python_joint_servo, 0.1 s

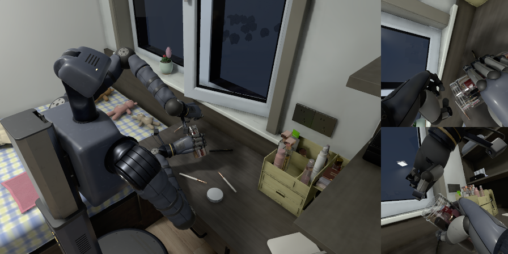R joints 20 13 -64 110 107 94 -63, 516 -71 128, 94 -1 -34, 22 -73 64, 36, tips 15 21 125, 20 81 127, 4 63 125, -13 73 121, -28 82 109. L joints 116 3 -115 106 60 -83 73, 532 -10 196, 30 51 -81, -91 41 -8, 9, tips 18 -30 106, 18 -64 108, 6 -43 73, -10 -40 65, -21 -39 59. Torso joints 605. Base. Camera -226 -704 880, 60 55 -57, 68 -74 0
right.servo_j([0.353, 0.229, -1.119, 1.912, 1.865, 1.648, -1.092])
right.gripper.move(0.036)
right.move_thumb(0.015, 0.021, 0.125)
right.move_index(0.020, 0.081, 0.127)
right.move_middle(0.004, 0.063, 0.125)
right.move_ring(-0.013, 0.073, 0.121)
right.move_little(-0.028, 0.082, 0.109)
left.servo_j([2.031, 0.050, -2.015, 1.845, 1.041, -1.443, 1.274])
left.gripper.move(0.009)
left.move_thumb(0.018, -0.030, 0.106)
left.move_index(0.018, -0.064, 0.108)
left.move_middle(0.006, -0.043, 0.073)
left.move_ring(-0.010, -0.040, 0.065)
left.move_little(-0.021, -0.039, 0.059)
torso.move(0.605)
base.move(0.000, 0.000, 0.000)

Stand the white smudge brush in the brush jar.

right.servo_j([0.354, 0.230, -1.117, 1.914, 1.868, 1.648, -1.096])
right.gripper.move(0.020)
right.move_thumb(0.014, 0.053, 0.118)
right.move_index(0.020, 0.071, 0.127)
right.move_middle(0.004, 0.053, 0.122)
right.move_ring(-0.013, 0.080, 0.122)
right.move_little(-0.027, 0.074, 0.109)
left.servo_j([2.007, 0.080, -2.018, 1.771, 1.073, -1.483, 1.361])
left.gripper.move(0.010)
left.move_thumb(0.018, -0.029, 0.106)
left.move_index(0.018, -0.065, 0.108)
left.move_middle(0.006, -0.043, 0.074)
left.move_little(-0.021, -0.039, 0.060)
